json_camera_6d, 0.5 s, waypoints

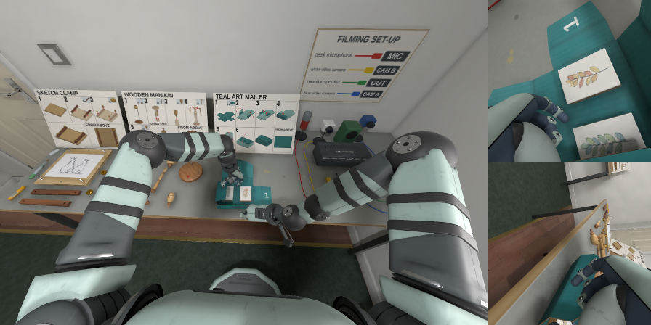R 38 195 629, -3 17 98, -100 -3 -2, 33, tips 13 9 92, 13 72 96, 5 36 63, -8 34 55. L -61 106 736, -43 74 52, -76 2 -65, 42, tips 13 -2 98, 12 -76 100, 5 -37 62, -8 -34 56. Base. Camera 665, 0 -63 -78
{"right": {"position": [0.038, 0.195, 0.629], "rotation": [-0.026, 0.984, -0.173, -0.999, -0.031, -0.022], "gripper": 0.033, "thumb": [0.013, 0.009, 0.092], "index": [0.013, 0.072, 0.096], "middle": [0.005, 0.036, 0.063], "ring": [-0.008, 0.034, 0.055]}, "left": {"position": [-0.061, 0.106, 0.736], "rotation": [0.488, 0.676, -0.552, -0.759, 0.017, -0.651], "gripper": 0.042, "thumb": [0.013, -0.002, 0.098], "index": [0.012, -0.076, 0.100], "middle": [0.005, -0.037, 0.062], "ring": [-0.008, -0.034, 0.056]}, "base": [0.000, 0.000, 0.000]}

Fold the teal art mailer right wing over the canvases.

{"right": {"position": [0.104, 0.166, 0.668], "rotation": [-0.030, 0.877, -0.480, -0.997, -0.060, -0.049], "gripper": 0.029, "thumb": [0.012, 0.010, 0.091], "index": [0.013, 0.070, 0.092], "middle": [0.005, 0.036, 0.062], "ring": [-0.008, 0.033, 0.056]}, "left": {"position": [-0.063, 0.112, 0.740], "rotation": [0.487, 0.675, -0.554, -0.752, 0.002, -0.659], "gripper": 0.048, "thumb": [0.013, -0.002, 0.098], "index": [0.013, -0.089, 0.099], "middle": [0.004, -0.037, 0.063], "ring": [-0.009, -0.034, 0.055]}, "base": [0.000, 0.000, 0.000]}
